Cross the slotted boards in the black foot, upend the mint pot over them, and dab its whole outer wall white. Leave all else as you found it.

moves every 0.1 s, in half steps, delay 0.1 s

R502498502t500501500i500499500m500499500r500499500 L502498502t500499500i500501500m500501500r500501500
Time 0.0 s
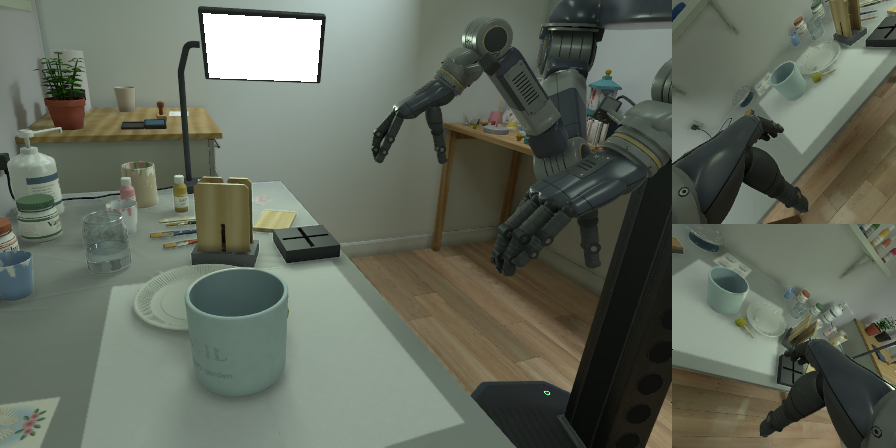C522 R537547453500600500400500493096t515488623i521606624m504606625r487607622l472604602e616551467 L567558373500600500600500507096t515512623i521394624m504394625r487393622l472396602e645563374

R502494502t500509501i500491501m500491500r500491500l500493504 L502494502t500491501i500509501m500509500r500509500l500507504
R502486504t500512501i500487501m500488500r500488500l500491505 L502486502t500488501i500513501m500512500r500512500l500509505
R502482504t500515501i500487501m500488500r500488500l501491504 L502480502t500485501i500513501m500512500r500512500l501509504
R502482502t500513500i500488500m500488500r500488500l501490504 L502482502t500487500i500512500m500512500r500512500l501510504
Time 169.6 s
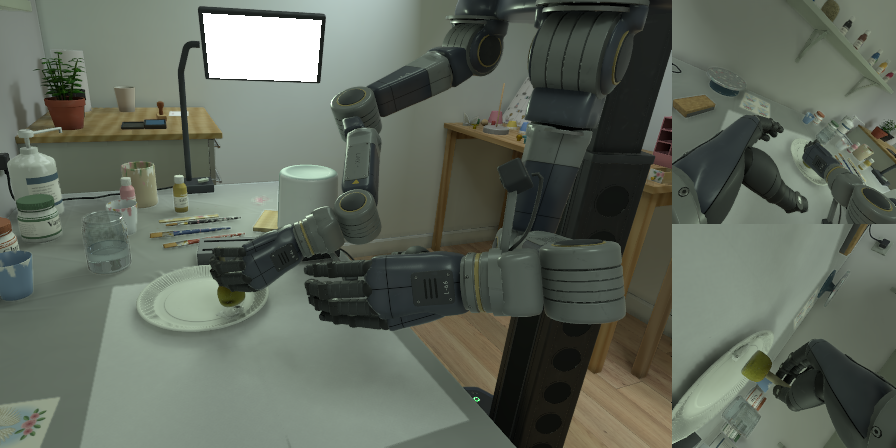C522 R459592415415526546459523412006t515535624i521557625m504556625r488554622l472553609e516537484 L509562370456535583588500547096t515512622i521395624m504393625r487394621l472396602e577575407

R501520504
hold
hold
hold
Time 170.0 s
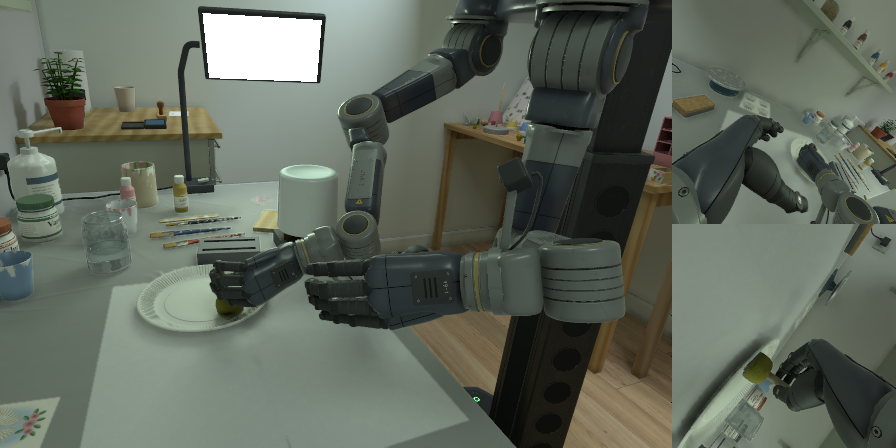C522 R458596416415525546458522412006t515535624i521557625m504556625r488555622l472553609e517538483 L509562370456535583588500547096t515512622i521395624m504393625r487394621l472396602e577575407

hold
hold
hold
hold
R500500502
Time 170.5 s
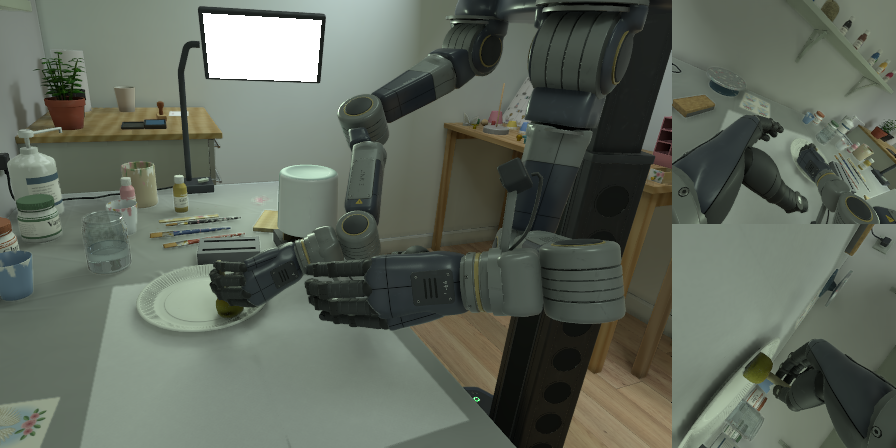C522 R458596416415525547458522412006t515535624i521557625m504556625r488555622l472553609e517538483 L509562370456535583588500547096t515512622i521395624m504393625r487394621l472396602e577575407

hold
hold
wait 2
R502480502e490486503
R501462504500500498500
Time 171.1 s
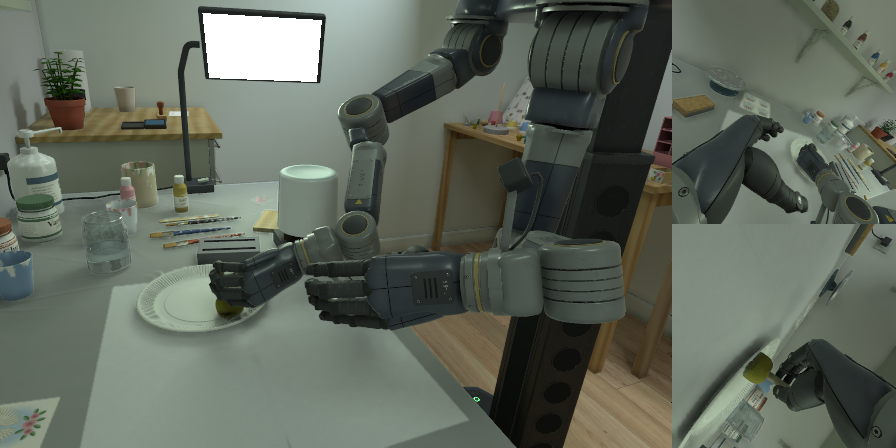C522 R458596416415526547458522412006t515535624i521557625m504556625r488555622l472553609e516537483 L509562370456535583588500547096t515512622i521395624m504393625r487394621l472396602e577575407

R486460514500496486500
R474466530500490472500
R467468555501486462500
R470470577502484453500e460462608
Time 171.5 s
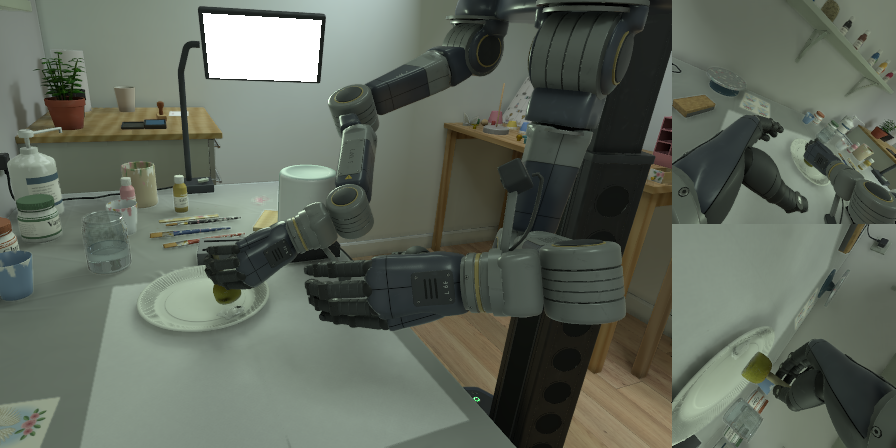C522 R455589420418537543467529410006t515535624i521557625m504556625r488555622l472553609e508531497 L509562370456534583588500547096t515512622i521395624m504393625r487394621l472396602e577575407

R478470581504486453500e469456601
R488470578504488455500e479456583
R493472573506490457500
R493470573506492457500
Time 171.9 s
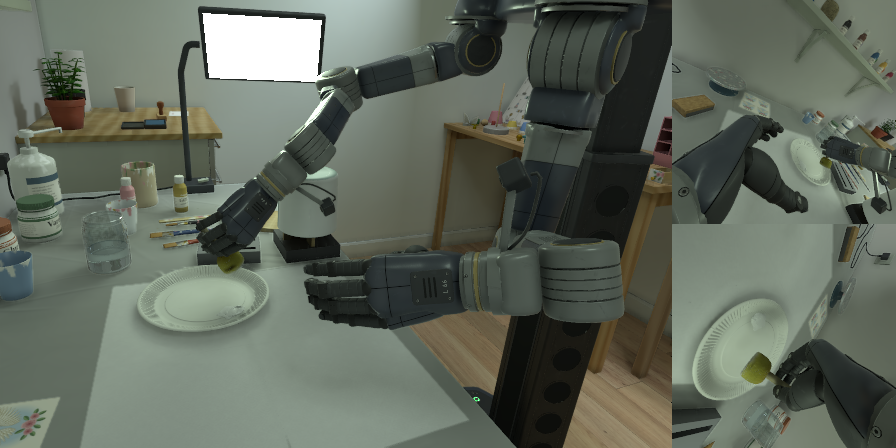C522 R451584437431562536488539409006t515535624i521557625m504556625r488555622l472553609e503522517 L509562370456535583588500547096t515512622i521395624m504393625r487394621l472396602e577575407

R494470579508494455500
R495468585508494451500
R496466589509494446500
R496464593509496444500
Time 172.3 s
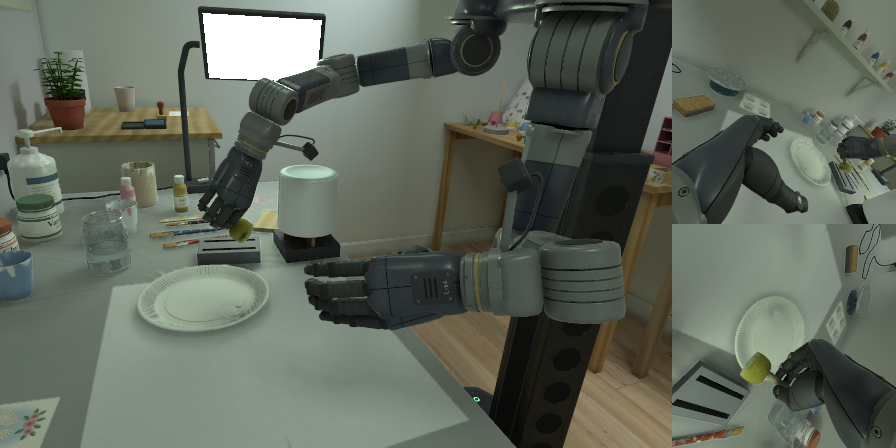C522 R450578454454580537508545411006t515535624i521557625m504556625r488555622l472553609e503516526 L509562370456535583588500547096t515512622i521395624m504393625r487394621l472396602e577575407

R498462595511498444500
R500464593511500446500t503519493i499488495
R502470576508500453500e490474471
R504478558505502463500
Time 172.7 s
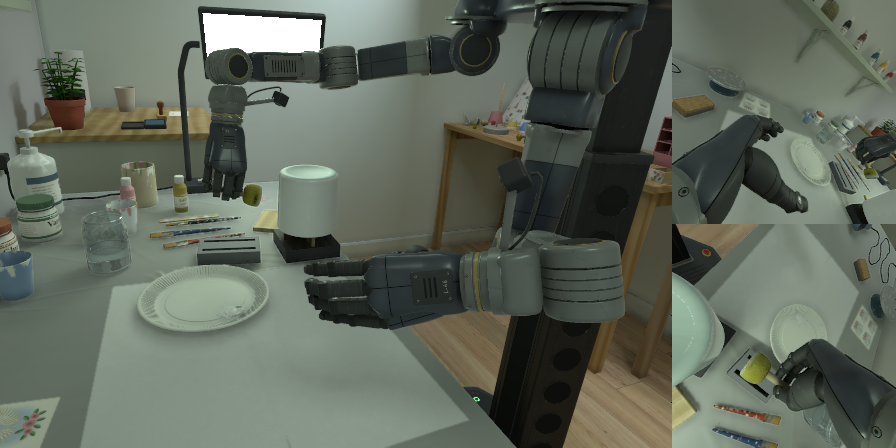C522 R450571473487590542527544415006t516535624i521558625m504556625r488554622l472553609e502512525 L509562370456535583588500547096t515512622i521395624m504393625r487394621l472396602e577575407

R504488532503502479500
hold
R502498502
hold
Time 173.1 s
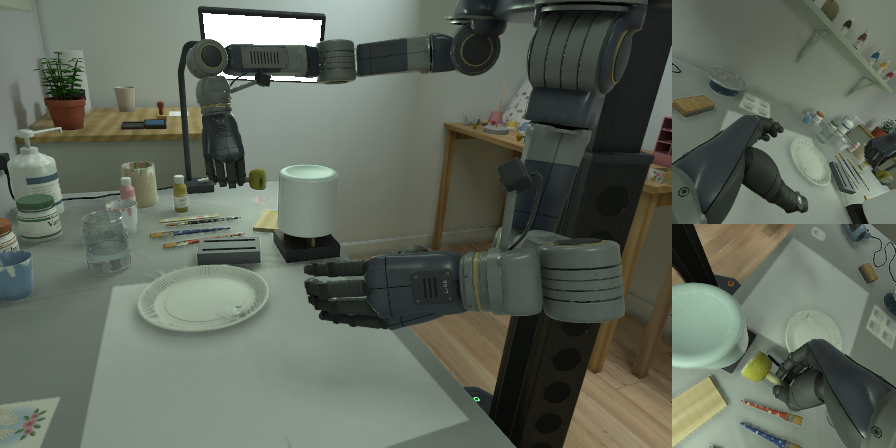C522 R451569479499590543533541415006t516535624i521558625m504556625r488554622l472553609e501510523 L509562370456535583588500547096t515512622i521395624m504393625r487394621l472396602e577575407

hold
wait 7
Rt501518494r500497499
hold
hold
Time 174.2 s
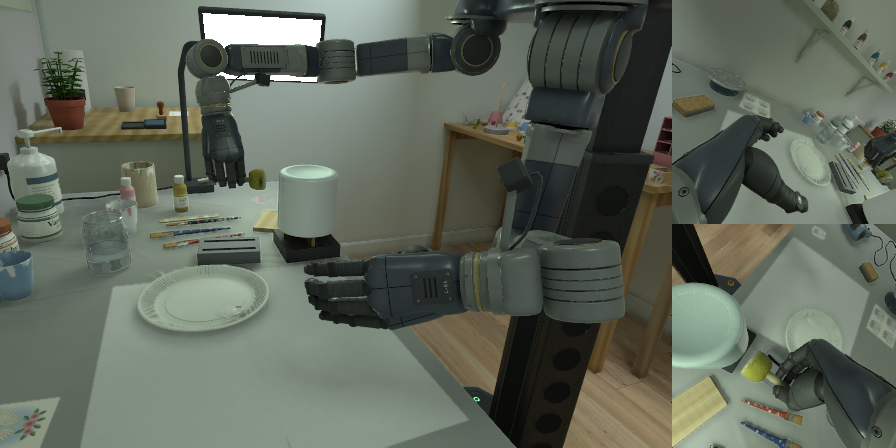C522 R451569479499590544532542415007t516535625i521557625m504556625r487554621l472553609e501510522 L509562370456535583588500547096t515512622i521395624m504393625r487394621l472396602e577575407

hold
hold
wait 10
R525498505502500500500
R546498510
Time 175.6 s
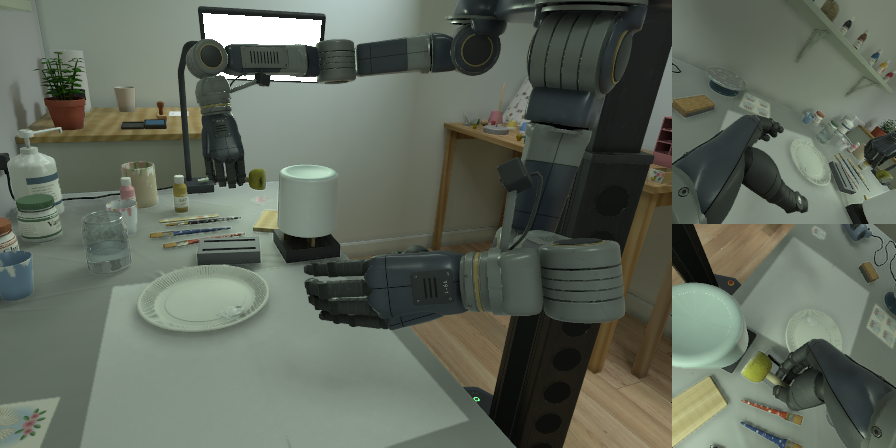C522 R453568479499590544532542415007t515535625i521557625m504556625r487554622l472553609e502511524 L509562370456535583588500547096t515512622i521395624m504393625r487394621l472396602e577575407

R546500512502500498500
R532500510
R508500501
R489504495
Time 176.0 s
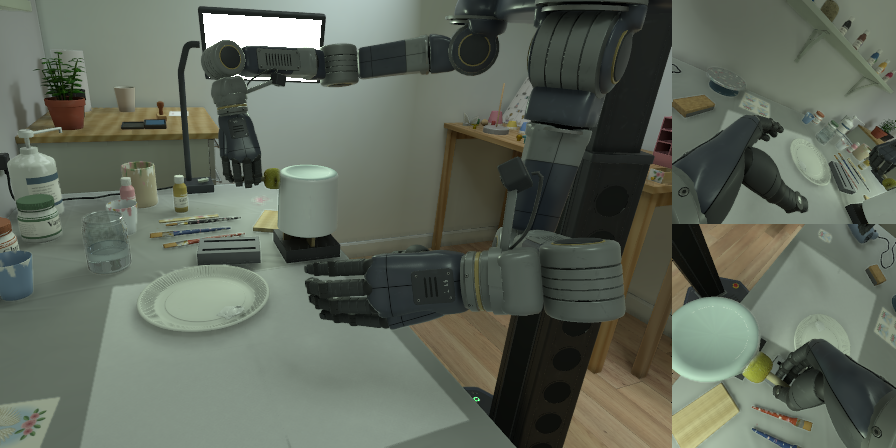C522 R459569481500589545533543416007t515535625i521557625m504556625r487554622l472553609e503513530 L509562370456535583588500547096t515512622i521395624m504393625r487394621l472396602e577575407

R487524496
R496542501e501514490
R513532504e503512506
R519508508
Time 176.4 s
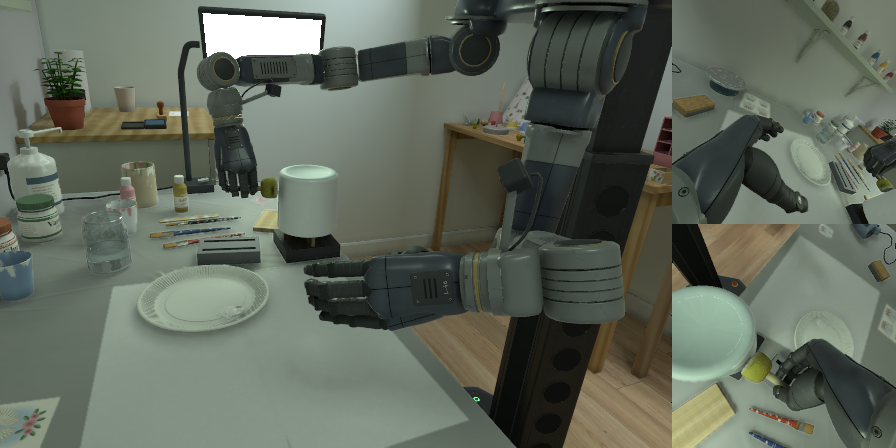C522 R458575480500589545533543416007t515535625i521557625m504556625r487554622l472553609e503515528 L509562370456535583588500547096t515512622i521395624m504393625r487394621l472396602e577575407

R506498503
R490502497
R487524496
R496544501
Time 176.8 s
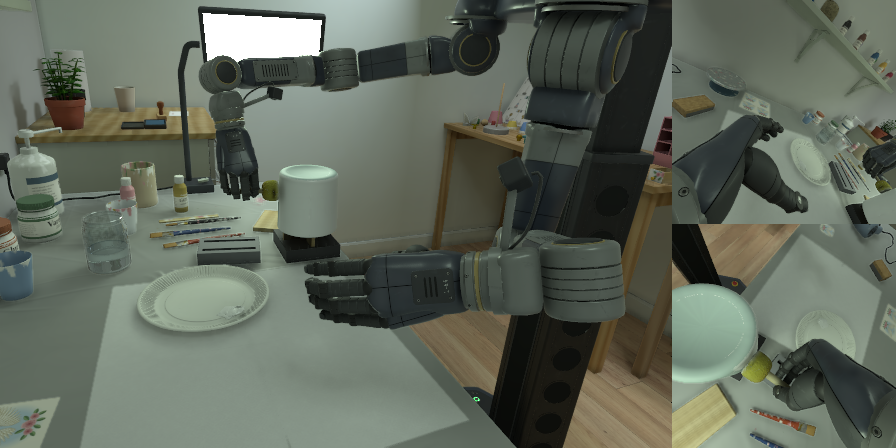C522 R457576480500589545533543416007t515535625i521557625m504556625r487554622l472553609e503515528 L509562370456535583588500547096t515512622i521395624m504393625r487394621l472396602e577575407

R513532504
R521508507
R506498503
R488502498
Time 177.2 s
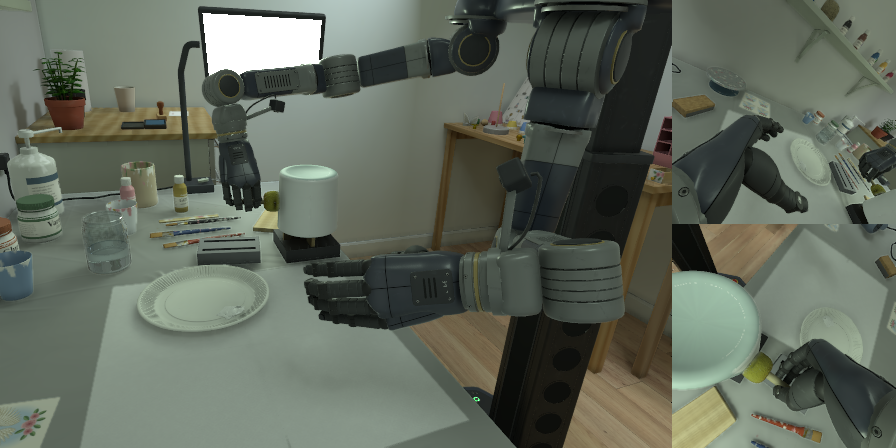C522 R458582481500589545533543416007t515535625i521557625m504556625r487554622l472553609e504519529 L509562370456535583588500547096t515512622i521395624m504393625r487394621l472396602e577575407

R488524498
R496542501
R513532504e505512505
R523508505
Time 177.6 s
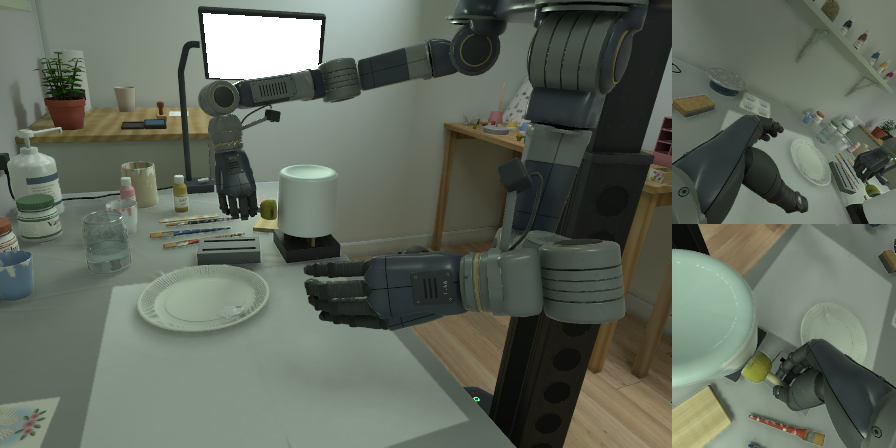C522 R457588481500589545533543416007t515535625i521557625m504556625r487554622l472553609e504521526 L509562370456535583588500547096t515512622i521395624m504393625r487394621l472396602e577575407

R506498503
R488502498
R487524496
R496542499
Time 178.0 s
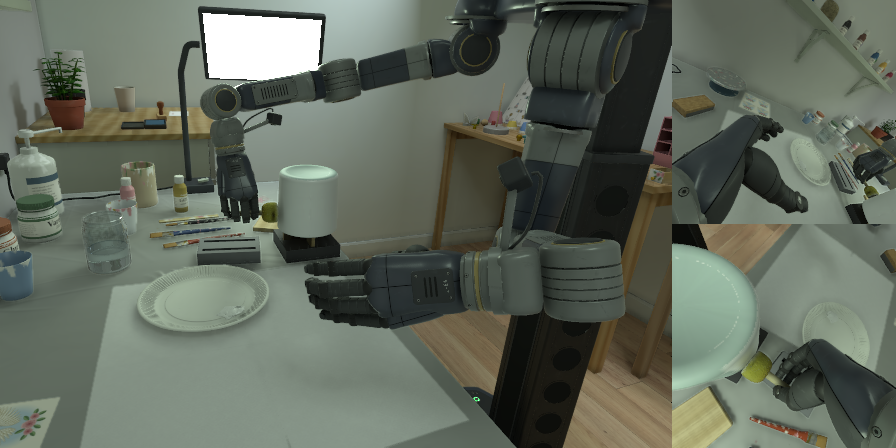C522 R456590480500589545533543416007t515535625i521557625m504556625r487554622l472553609e504522524 L509562370456535583588500547096t515512622i521395624m504393625r487394621l472396602e577575407

R513532504
R521508507
R496498502
R468496488501500504500
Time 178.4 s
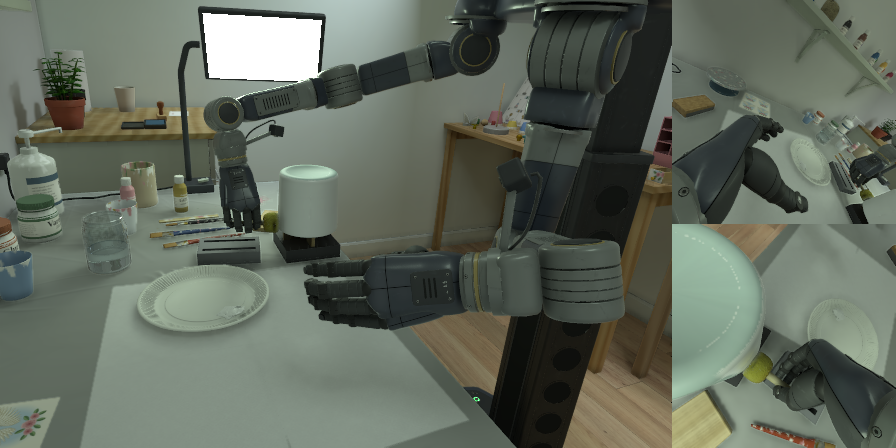C522 R457594481500589545533543416007t515535625i521557625m504556625r487554622l472553609e505524525 L509562370456535583588500547096t515512622i521395624m504393625r487394621l472396602e577575407

R465484460503502520500
R473470435507504537500e493472493
R489464415507506552500
R501466403506506558500
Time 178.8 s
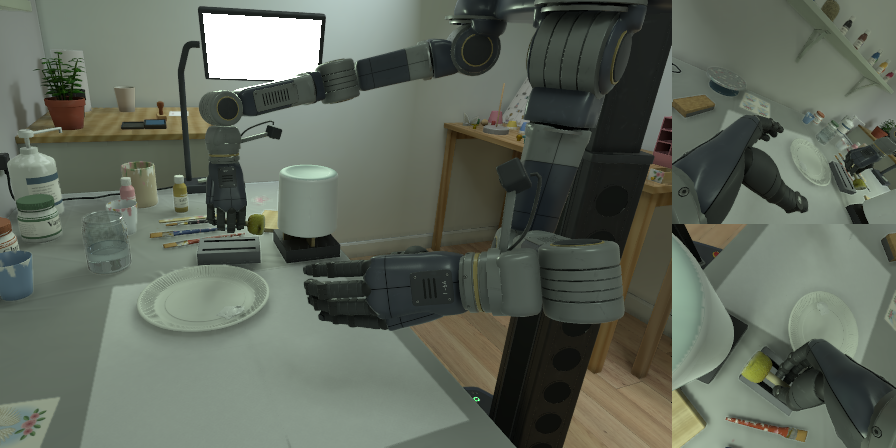C522 R450589468480585549519552417007t515535625i521557625m504556625r487554622l472553609e503519521 L509562370456535583588500547096t515512622i521395624m504393625r487394621l472396602e577575407

R509474398502506560500
R513482395500504561500
R517492399498502559500e494486442
R520500405495502557500
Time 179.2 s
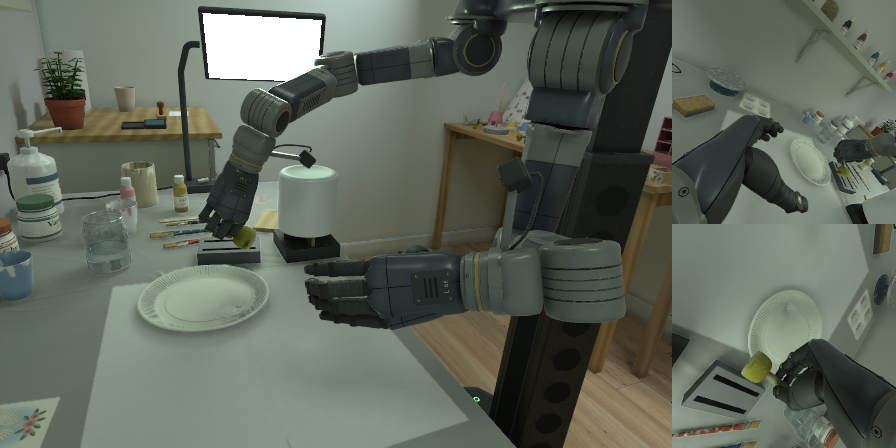C522 R451585448450570551495556417007t515535625i521557625m504556625r487554622l472553609e502517516 L509562370456535583588500547096t515512622i521395624m504393625r487394621l472396602e577575407

R522506406492504560500
R526514408488504560500
R527520414486504560500
R526526422485504556500
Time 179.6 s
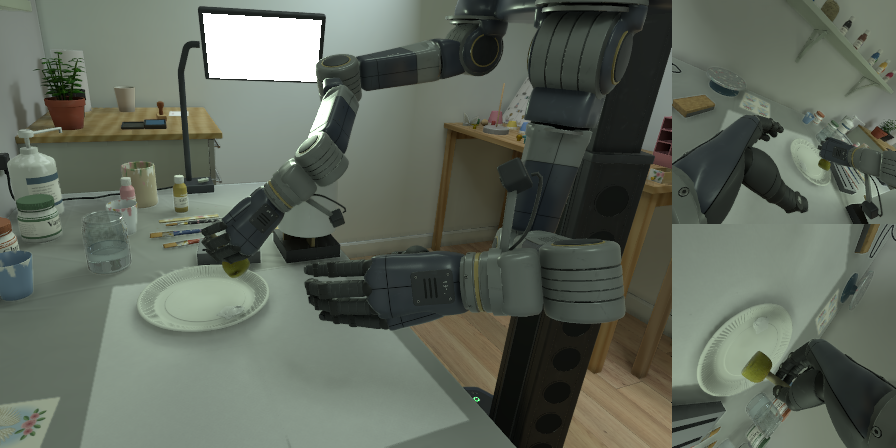C522 R455586428426546548471542414007t515535625i521557625m504556625r487554622l472553609e503519499 L509562370456535583588500547096t515512622i521395624m504393625r487394621l472396602e577575407

R521534443486504546500e546546417
R516540466488504532500
R506540487494502517500
R502534500
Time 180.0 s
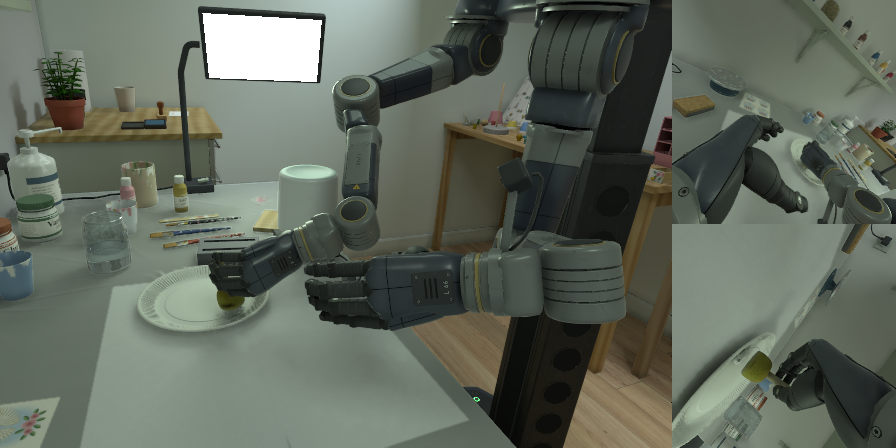C522 R459594415416526547458523412007t515535625i521557625m504556625r487554622l472553609e514531480 L509562370456535583588500547096t515512622i521395624m504393625r487394621l472396602e577575407

R501520504t502519493i499488496r500496498
hold
hold
hold
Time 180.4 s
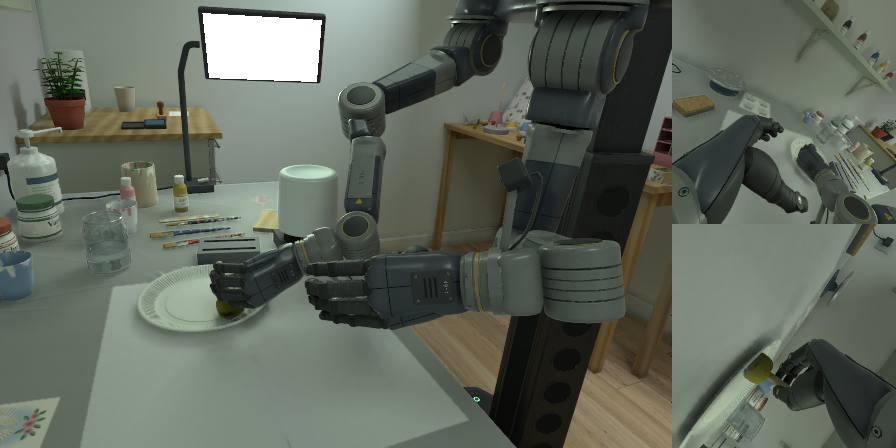C522 R458596416416526547458523412007t515535625i521557626m504556625r487553621l472553609e516532479 L509562370456535583588500547096t515512622i521395624m504393625r487394621l472396602e577575407

hold
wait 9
R501480504
R499462506500500498500
R483454522498500488500
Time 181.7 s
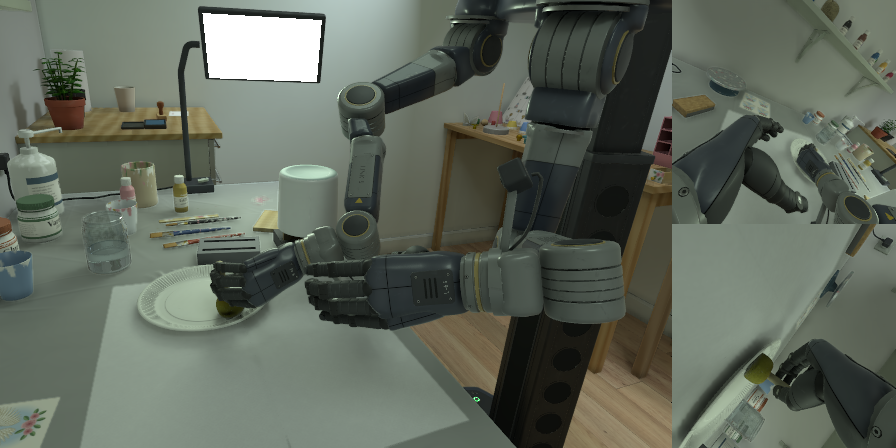C522 R459594416416526547459523412007t516535625i521557626m504556625r487553621l472553609e513530481 L509562370456535583588500547096t515512622i521395624m504393625r487394621l472396602e577575407

R465456541497502476500e457458560
R451460571495504462500e451450591
R448464596494504454500e456452615
R456464611494504450500e468456625
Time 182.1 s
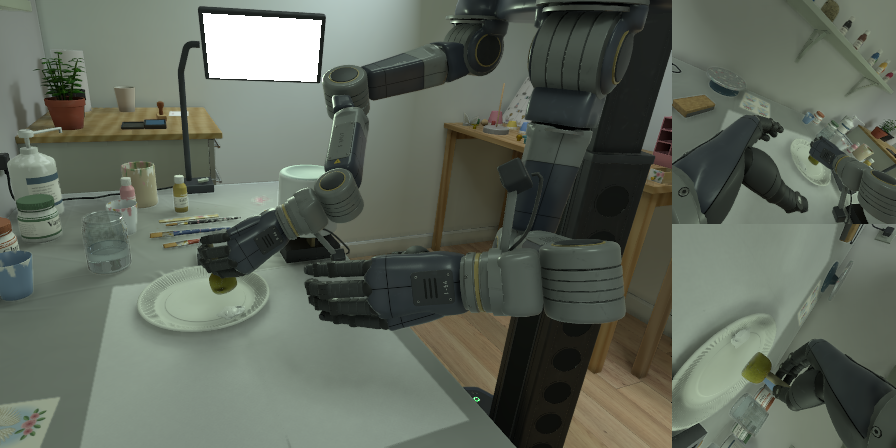C522 R452587424422541547462528412007t516535625i521558626m504556625r487553621l472553609e506523493 L509562370456534583588500547096t515512622i521395624m504393625r487394621l472396602e577575407

R468464613492504451500e481458617
R480466608492504451500
R489468604492506453500
R498468607492508453500
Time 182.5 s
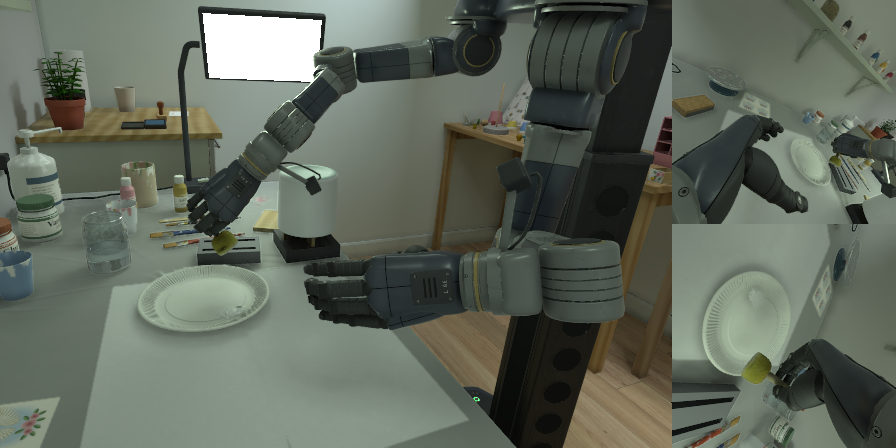C522 R445580450447571545473536411007t516535625i521558626m504556625r487553621l472553609e502513524 L509562370456535583588500547096t515512622i521395624m504393625r487394621l472396602e577576407

R502468611489508449500t500519493i499487495m500498499r501498499
R507468612489506447500e519492566
R511470614489506447500e517494552
R513472613489508447500e515498538
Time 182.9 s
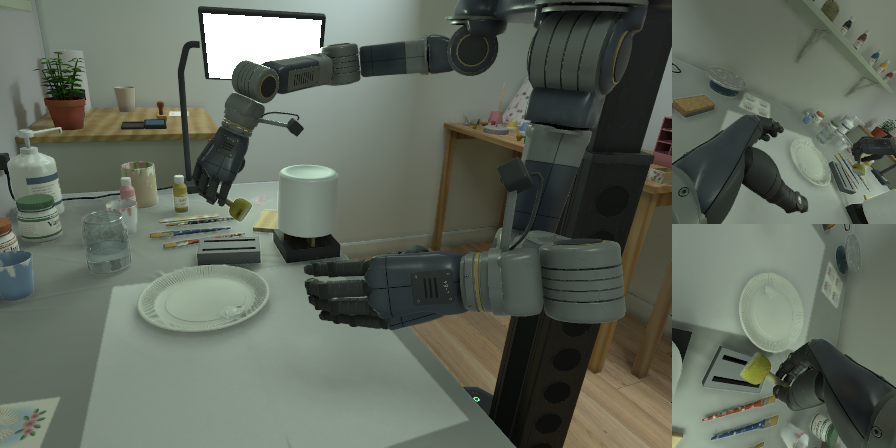C522 R446574474479589541483538409007t515535625i521557626m504556625r487554621l472553609e506511540 L509562370456535583588500547096t515512622i521395624m504393625r487394621l472396602e577575407

R514474607487508447500e509502521
R513478585488506457500e503500508
R512486563494506469500
R508492533498504482500
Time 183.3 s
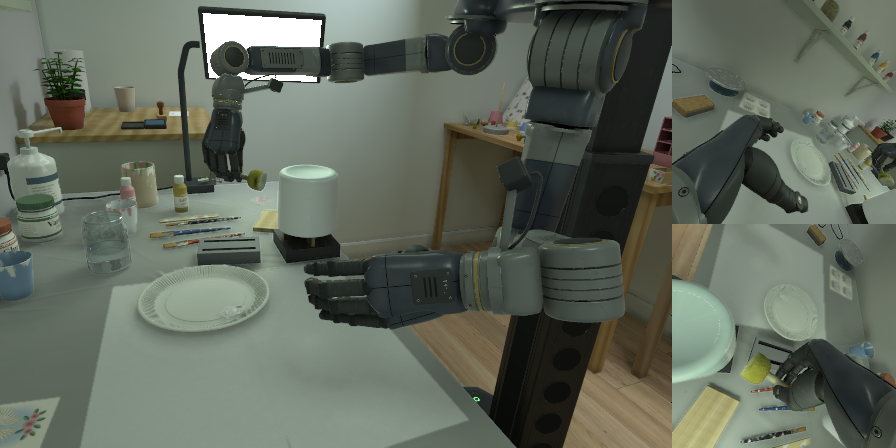C522 R450569492509594533490534406007t515535625i521557626m504556625r487554621l472553609e507511543 L509562370456535583588500547096t515512622i521395624m504393625r487394621l472396602e577575407

R505496509
hold
hold
hold
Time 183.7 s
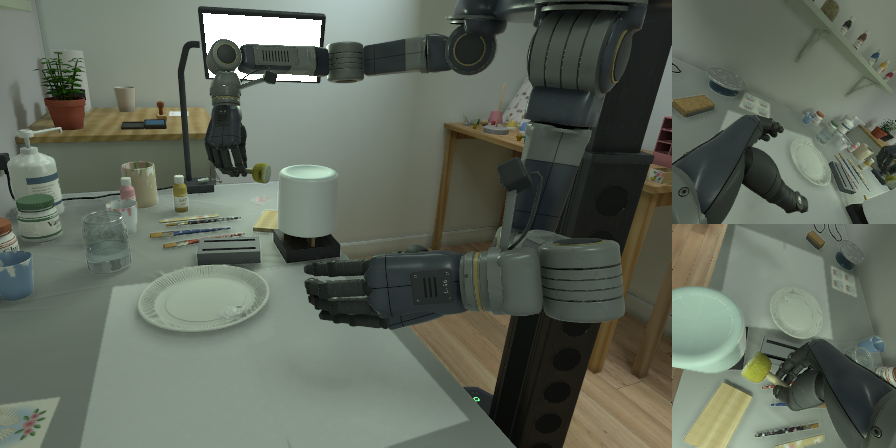C522 R451568496517593532491533406007t515535625i521557626m504556625r487554621l472553609e507511543 L509562370456535583588500547096t515512622i521395624m504393625r487394621l472396602e577575407

hold
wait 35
Rt501519493i499486494r501498499
hold
hold
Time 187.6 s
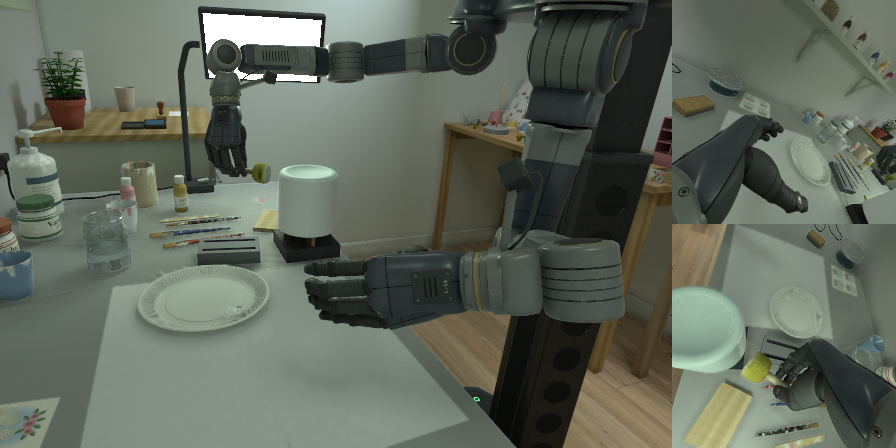C522 R451568496517593532491534406006t515535625i522557625m504556625r488555621l472553609e507511543 L509562370456535583588500547096t515512622i521395624m504393625r487394621l472396602e577575407

hold
hold
R524500497
R541500493
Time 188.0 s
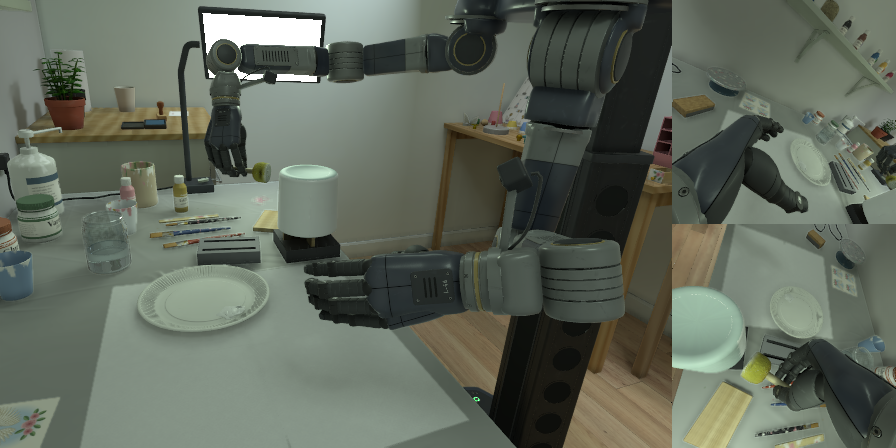C522 R452568496517593532491534406006t515535625i522557625m504556625r488555621l472553609e508512545 L509562370456535583588500547096t515512622i521395624m504393625r487394621l472396602e577575407

R541500491500502498500
R531500488
R519500488500500500500
R509500491
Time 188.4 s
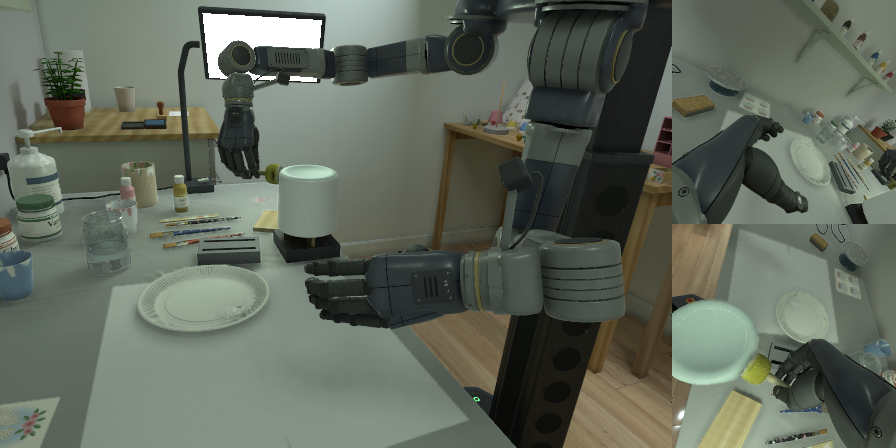C522 R458569494518593532491534406006t515535625i522557625m504556625r488555621l472553609e510513548 L509562370456535583588500547096t515512622i521395624m504393625r487394621l472396602e577575407

R505500495
hold
R496498502t503520493i498487495
R488502504
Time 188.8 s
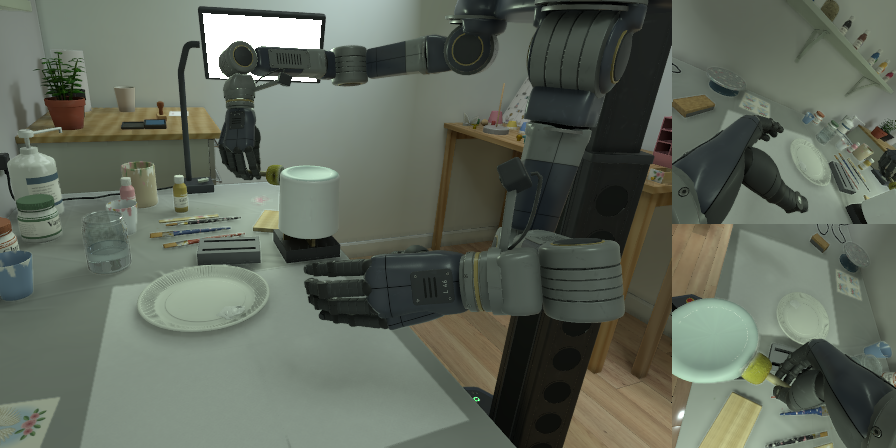C522 R459569493518593532491534406006t515535625i522557625m504556625r488555621l472553609e510513548 L509562370456535583588500547096t515512622i521395624m504393625r487394621l472396602e577575407

R490524501e492502487
R498544500
R510532501
R520508497
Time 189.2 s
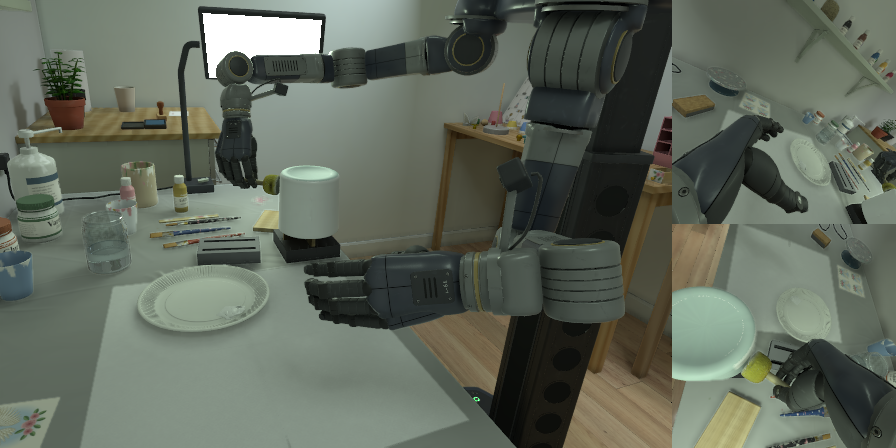C522 R457575493518593532491534406006t515535625i520557625m504556625r488555621l472553609e509515546 L509562370456535583588500547096t515512622i521395624m504393625r487394621l472396602e577575407

R508498501
R490502503
R486524504
R496544501
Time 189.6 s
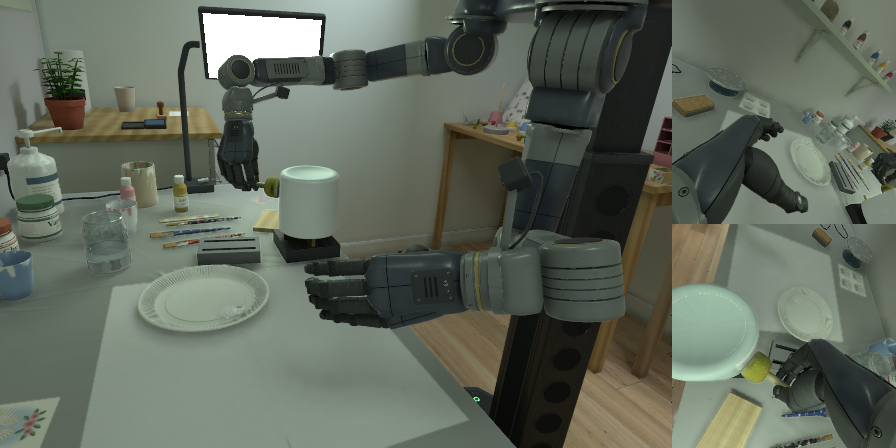C522 R457577494518593532491534406006t515535625i520557625m504556625r488554621l472553609e510517546 L509562370456535583588500547096t515512622i521395624m504393625r487394621l472396602e577575407

R512532498
R520508497
R506498501
R488502504m501497499r500499500
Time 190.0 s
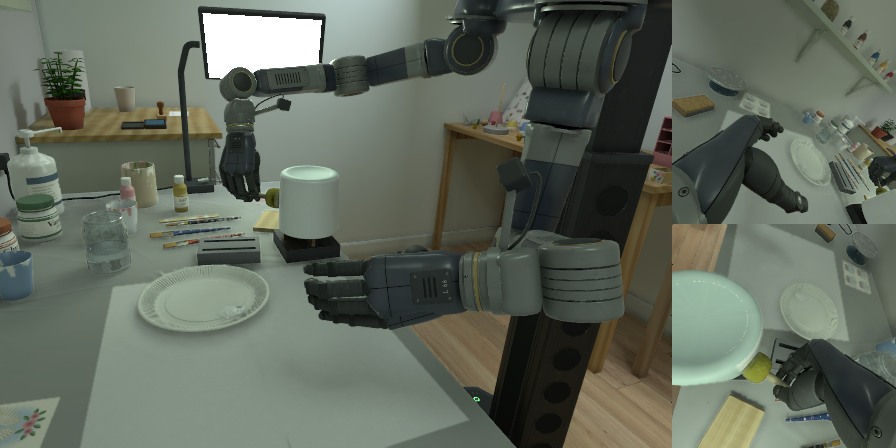C522 R458581493518593532491534406006t515535625i520557625m504556625r488554621l472553609e511519547 L509562370456535583588500547096t515512622i521395624m504393625r487394621l472396602e577575407

R486524502
R496544501e496512486
R514532498e504510501
R522508497
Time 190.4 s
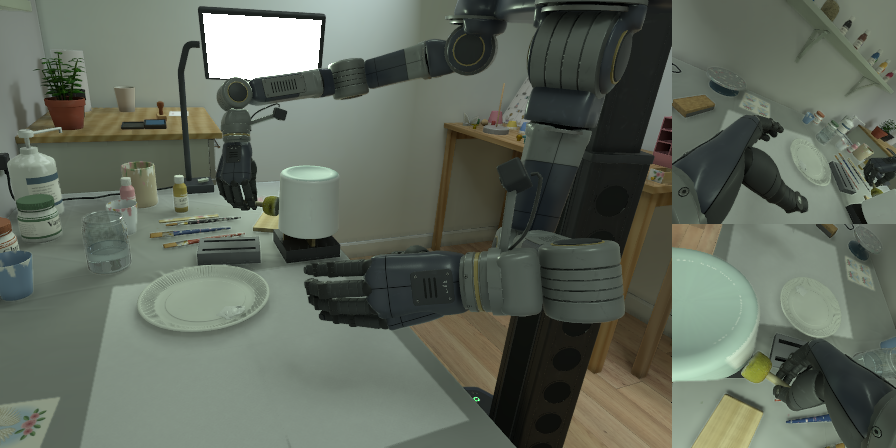C522 R457588493518593532491534406006t515535625i520557625m505557626r488555622l472553609e510521545 L509562370456535583588500547096t515512622i521395624m504393625r487394621l472396602e577575407

R508498501
R488502504
R484524502
R496544501r500497499
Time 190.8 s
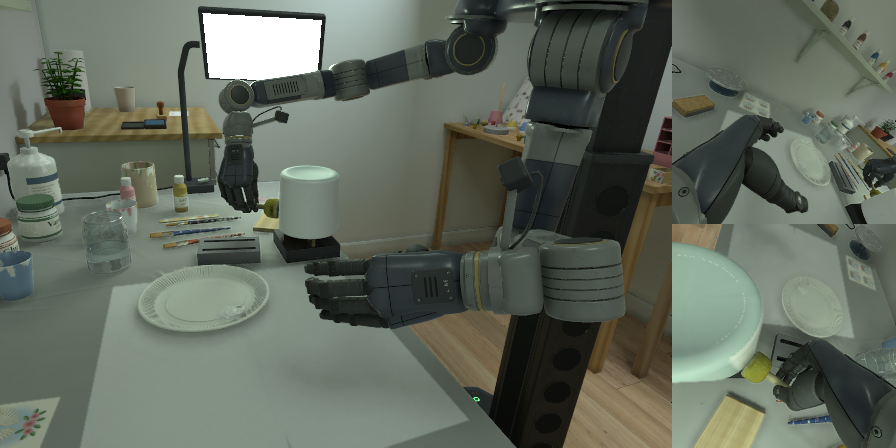C522 R457590494518593532491534406006t515535625i520557625m505557626r488555622l472553609e510523543 L509562370456535583588500547096t515512622i521395624m504393625r487394621l472396602e577575407

R514532498
R520508497
R497496504
R468494504500500502500
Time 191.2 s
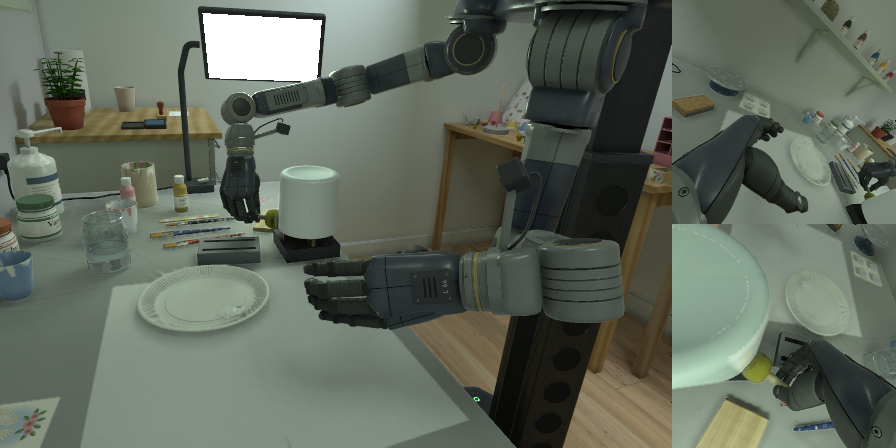C522 R458594493518593532491534406006t515535625i520557625m505556626r487554621l472553609e511525544 L509562370456535583588500547096t515512622i521395624m504393625r487394621l472396602e577575407

R457480483506496513500
R462466459514490528500e477466477
R477460428519486540500e479458481
R490460405520486546500e480462472
